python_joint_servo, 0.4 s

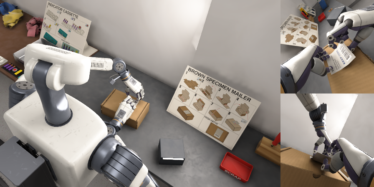R joints 18 11 -71 95 101 64 -79, 514 67 117, 87 17 -47, 48 -5 87, 17, tips 18 24 106, 17 68 108, 6 43 74, -10 40 66, -21 39 60. L joints 69 34 -84 80 100 -52 -47, 574 81 92, 0 0 -100, -14 99 0, 32, tips 15 -24 124, 21 -71 125, 4 -70 125, -12 -71 121, -27 -73 109. Torso joints 768. Base. Camera -204 -427 1134, 59 35 -73, 57 -82 6
right.servo_j([0.313, 0.197, -1.231, 1.661, 1.768, 1.115, -1.380])
right.gripper.move(0.017)
right.move_thumb(0.018, 0.024, 0.106)
right.move_index(0.017, 0.068, 0.108)
right.move_middle(0.006, 0.043, 0.074)
right.move_ring(-0.010, 0.040, 0.066)
right.move_little(-0.021, 0.039, 0.060)
left.servo_j([1.198, 0.599, -1.472, 1.394, 1.751, -0.912, -0.824])
left.gripper.move(0.032)
left.move_thumb(0.015, -0.024, 0.124)
left.move_index(0.021, -0.071, 0.125)
left.move_middle(0.004, -0.070, 0.125)
left.move_ring(-0.012, -0.071, 0.121)
left.move_little(-0.027, -0.073, 0.109)
torso.move(0.768)
base.move(0.000, 0.000, 0.000)

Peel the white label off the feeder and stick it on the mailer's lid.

right.servo_j([0.305, 0.200, -1.234, 1.672, 1.765, 1.120, -1.386])
right.move_thumb(0.017, 0.023, 0.107)
right.move_middle(0.006, 0.044, 0.073)
left.servo_j([1.193, 0.595, -1.473, 1.383, 1.752, -0.912, -0.832])
left.gripper.move(0.035)
left.move_thumb(0.014, -0.022, 0.125)
left.move_middle(0.003, -0.073, 0.126)
